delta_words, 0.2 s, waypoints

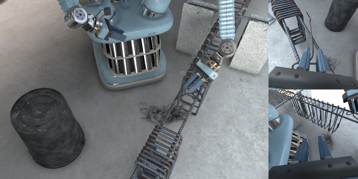R -60 697 850, 77 59 25, 31 0 -95, 30. L 240 826 652, -64 66 -39, -44 10 89, 20. Camera 1275, 0 79 61, 100 0 0

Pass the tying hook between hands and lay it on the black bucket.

R right 0 tipaway 0 L left 10 down 22 near 9 tipaway 1 ccw 1 tipleft 2
